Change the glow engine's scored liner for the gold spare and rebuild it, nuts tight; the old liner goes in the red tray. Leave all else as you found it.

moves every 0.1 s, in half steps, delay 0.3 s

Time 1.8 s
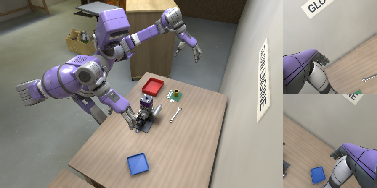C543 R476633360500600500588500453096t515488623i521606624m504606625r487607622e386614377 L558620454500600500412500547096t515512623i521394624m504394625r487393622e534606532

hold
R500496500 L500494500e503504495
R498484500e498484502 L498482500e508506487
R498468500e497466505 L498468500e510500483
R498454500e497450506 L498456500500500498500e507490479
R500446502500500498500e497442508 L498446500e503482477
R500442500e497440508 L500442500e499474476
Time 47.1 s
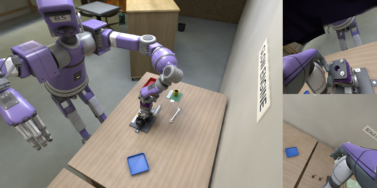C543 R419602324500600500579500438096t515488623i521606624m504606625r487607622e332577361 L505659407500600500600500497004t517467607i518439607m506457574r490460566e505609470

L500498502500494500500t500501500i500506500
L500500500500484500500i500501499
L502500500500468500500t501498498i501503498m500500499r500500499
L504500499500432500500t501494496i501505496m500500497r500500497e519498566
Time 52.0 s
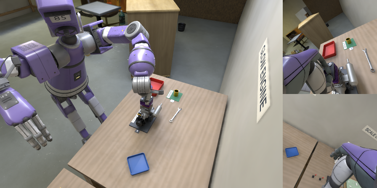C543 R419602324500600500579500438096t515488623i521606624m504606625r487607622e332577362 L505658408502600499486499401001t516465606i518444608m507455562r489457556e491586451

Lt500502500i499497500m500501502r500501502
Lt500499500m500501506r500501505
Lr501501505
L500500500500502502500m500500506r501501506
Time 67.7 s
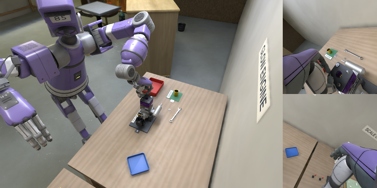C543 R419602324500600500579500438096t515488623i521606624m504606625r487607622e332577361 L501658420500600500406500466005t518468606i518440608m507456564r490457557e500579473

L502500500500614500500m500500506e524530620
L502500500500614500500r500500503
L504500499498608502500
L504500499498602502500m500500501r500500501e496520587
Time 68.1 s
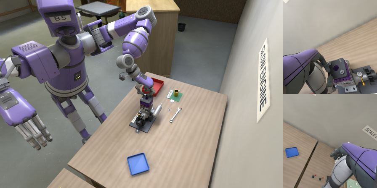C543 R419602324500600500579500438096t515488623i521606624m504606625r487607622e332577361 L502658420500600501412500547005t518467607i518439608m507456572r490460564e505581494

L504500499498594500500
L504498497498580500500
L504500497500568502500e500516518
L504500497500568500500e508540511
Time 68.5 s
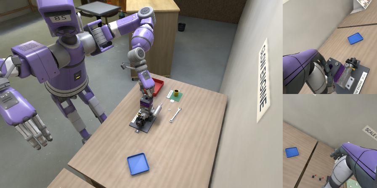C543 R419602324500600500579500438096t515488623i521606624m504606625r487607622e332577362 L502658420501600500464500593005t518467607i518439608m507456574r490460566e505585512

L502500498500570500500e513558508
Re500500500 L502500498500574500500e516568498
L502500498500580500500e516574484
L500502498500590500500
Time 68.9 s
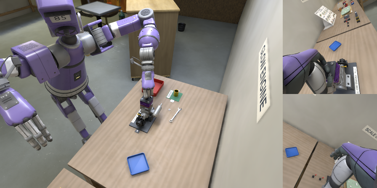C543 R419602324500600500579500438096t515488623i521606624m504606625r487607622e332577361 L502658420501600501507499600005t518467607i518439608m507456574r490460566e506592515

L498500498500604500500
L497500496498610500500
L495502497500614502500
L495504497500616500500e499508391
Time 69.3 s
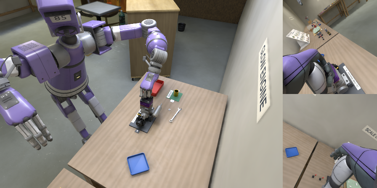C543 R419602324500600500579500438096t515488623i521606624m504606625r487607622e332577361 L502658419501600500566499575005t518467607i518439608m507456574r490460566e509604507

L496504499500602500500
L498502500502558498500
L500502500502520498500
hold
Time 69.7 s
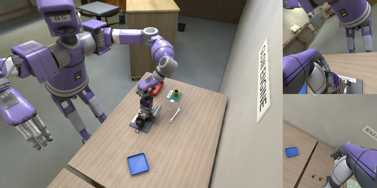C543 R419602324500600500579500438096t515488623i521606624m504606625r487607622e332577361 L501659419499600499600501505005t518467607i518439608m507456574r490460566e509608487

hold
L500502500502498498500t500496500i500504500
L498500500t499495500i500505500
L498500500500498498500i500505500
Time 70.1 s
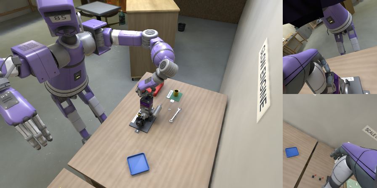C543 R419602324500600500579500438096t515488623i521606624m504606625r487607622e332577361 L501659419499600499600501496005t518467607i518439608m507456574r490460566e509608484

L500500500500494500500t500502500
L500500500500484500500t501499498i501503498
L502502500500468500500t501497497i501504497m500500498r500500498
L504500499500436500500t501495497i501505497m500500497r500500497e506494558
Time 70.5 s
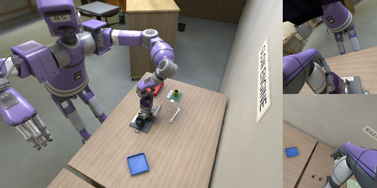C543 R419602324500600500579500438096t515488623i521606624m504606625r487607622e332577361 L501659419500600500600500500000t517465607i518443609m507456574r490460566e509608485

L504500501500404500500m500500497
L504500501500390500500t500495498i501506497m500500497r500500497e498486601
L505500503500388500500t500494498i501507497m500500497r500500497
L505500503498394500500i501508496m500500497
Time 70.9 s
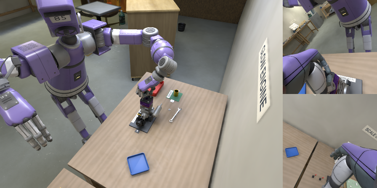C543 R419602324500600500579500438096t515488623i521606624m504606625r487607622e332577361 L501659419501600501591499541000t518464605i519443608m507456571r490460563e510607496

L504502501498398500500t501493497i502509495m500500497r500499497e487468564
L502502502500408500500m500500497
L503502504500414500500t501492496i502510494m500500497r500499498
L501502504500420500500r500499498
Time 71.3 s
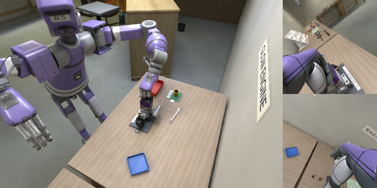C543 R419602324500600500579500438096t515488623i521606624m504606625r487607622e332577361 L502659419501600501537499593000t518464606i518444608m507456567r490459560e508602513

Re500500498 L501504504500418500500m500499498e500498502
L501502504500412500500
L500502502500404500500r500499499
L500502502500398500500
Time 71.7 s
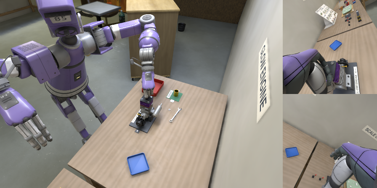C543 R419602324500600500579500438096t515488623i521606624m504606625r487607622e332577361 L502659420500600501469499595000t518464606i518443608m507455564r490458557e507598516

L500502502500390500500e510486410
L498502502500388498500
L498502502502386498500e501492385
L498504500502384500500e492494382
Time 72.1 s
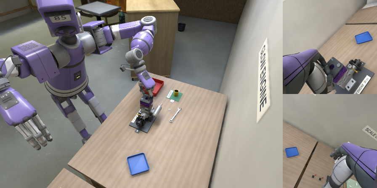C543 R419602324500600500579500438096t515488623i521606624m504606625r487607622e332577361 L502659420498600500418499557000t518464606i518444608m507455563r490457556e509597504

L496504501502386500500e479468388
Re500500500 L496504501502386500500e466442398
L498504500504384501500e455434403
L498502498502386502500e457450421
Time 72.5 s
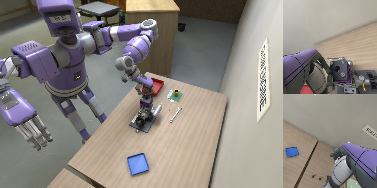C543 R419602324500600500579500438096t515488623i521606624m504606625r487607622e332577361 L502659420499600499402499479000t518465605i519444608m507455563r490457556e507593482

L500502498502404500500e470478445
L500502500502446500500
L502502500
hold
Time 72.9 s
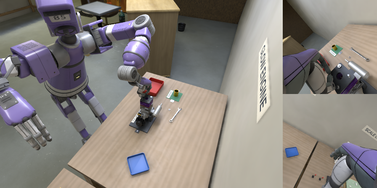C543 R419602324500600500579500438096t515488623i521606624m504606625r487607622e332577361 L501659420500600499446499416000t518465605i519444608m507455563r490457556e499583466

hold
Lt501495498i501506496
L502502498500502502500t500499500i500501500
L502502498500512502500t500501500i500499500
L502500498500528502500t500502500i500498500
L500498500500562502500t501503501i500497500
